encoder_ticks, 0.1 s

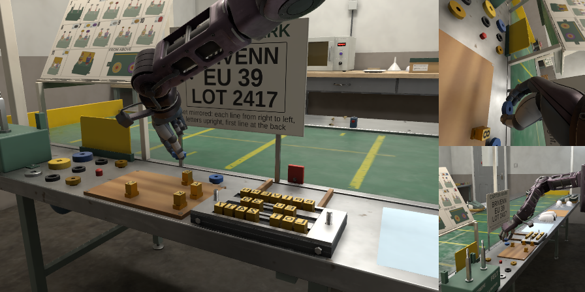R joints 84 17 -116 102 -153 56 -124, 510 46 56, 33 -25 -91, 62 78 2, 24, tips 13 21 104, 19 56 105, 5 57 105, -8 34 49, -18 34 44. Torso joints 644. Base. Camera -54 -371 242, 84 48 -24, 49 -87 -1
3002,2237,730,3210,306,2688,641,24,13,21,104,19,56,105,5,57,105,-8,34,49,-18,34,44,644,0,0,2048

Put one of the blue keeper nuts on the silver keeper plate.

2985,2309,729,3339,268,2836,744,8,14,33,101,19,49,103,5,51,103,-8,34,48,-18,34,44,644,0,0,2048
